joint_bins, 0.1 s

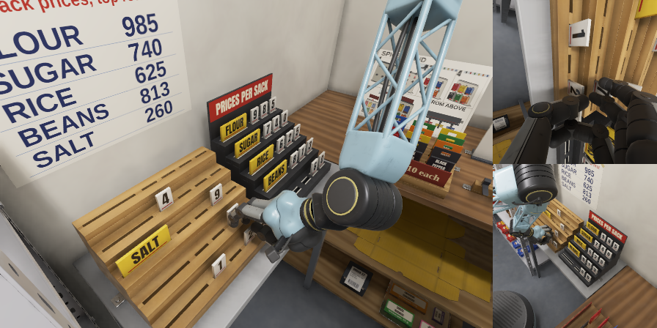R joints 56 66 35 139 13 -58 -44, 571 -170 878, 61 -18 -77, 74 -22 64, 1, tips 0 12 162, 30 51 178, 0 36 178, -30 -25 119. Torso joints 658. Camera 456 196 1364, 29 -74 -61, -93 -37 1

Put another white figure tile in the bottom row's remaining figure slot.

128 128 128 128 128 128 128 9 128 128 127 128 128 128 128 128 128 128 128 128 128
